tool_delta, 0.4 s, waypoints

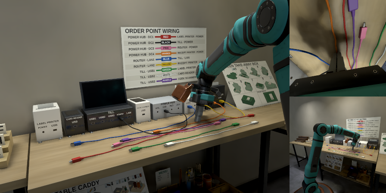R 234 311 994, -22 97 -13, 52 0 -85, 1. Camera 330, -1 19 98, 100 5 0

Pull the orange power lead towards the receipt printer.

R647516439503500509499
